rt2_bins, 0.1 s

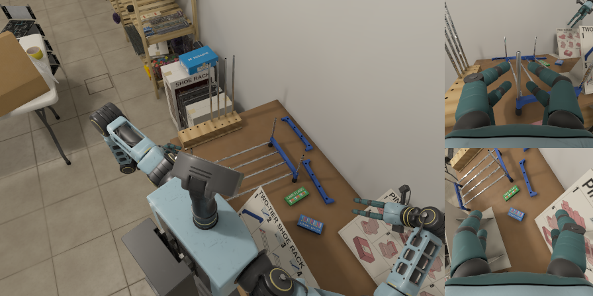R 539 -275 312, 14 61 -78, 72 -60 -34, 112, tips 19 -66 131, 19 66 131, -19 66 131, -19 -66 131. L 226 417 179, 87 -50 1, -50 -87 -1, 26, tips 19 21 131, 19 -21 131, -19 -21 131, -19 21 131. Base. Camera -133 -288 1273, 38 45 -81, 75 -66 -1

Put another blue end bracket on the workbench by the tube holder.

0 128 127 128 128 128 128 0 128 128 128 128 128 128 128 128 128 128 128 128 128 127 128 128 128 128 196 128 128 128 128 128 128 128 128 128 128 128 128 129 130 129
